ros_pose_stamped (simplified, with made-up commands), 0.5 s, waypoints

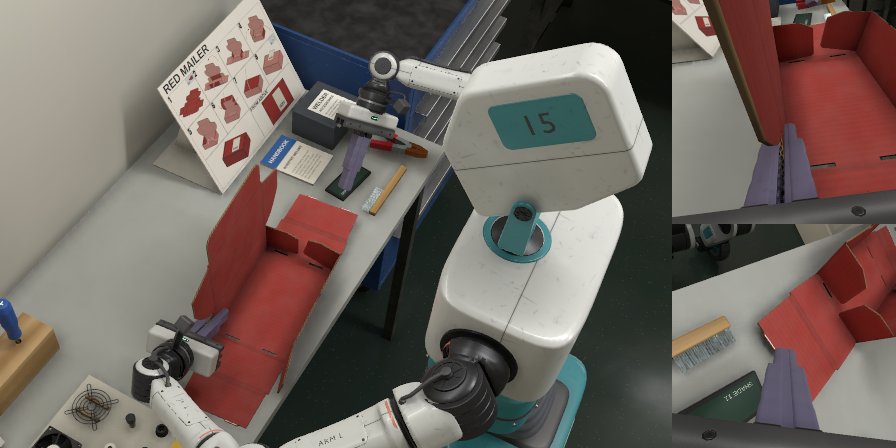R 470 -288 69, -4 66 -75, 61 61 50, 0. L 540 107 38, 6 -88 -47, -100 -7 0, 3. Base. Camera -9 868 1477, 25 -58 -78, -89 -46 6
right_pose: {position: {x: 0.4700, y: -0.2878, z: 0.0690}, orientation: {x: -0.297, y: -0.886, z: -0.329, w: 0.133}}
right_gripper: {position: 0.0000}
left_pose: {position: {x: 0.5399, y: 0.1065, z: 0.0378}, orientation: {x: 0.627, y: -0.584, z: 0.376, w: 0.352}}
left_gripper: {position: 0.0026}
base: {forward: 0.0000, left: 0.0000, turn_left: 0.000}

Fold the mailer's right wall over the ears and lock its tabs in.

right_pose: {position: {x: 0.4711, y: -0.2559, z: 0.0340}, orientation: {x: -0.140, y: -0.924, z: -0.347, w: 0.073}}
left_pose: {position: {x: 0.5395, y: 0.1108, z: 0.0557}, orientation: {x: 0.605, y: -0.566, z: 0.408, w: 0.383}}
left_gripper: {position: 0.0003}
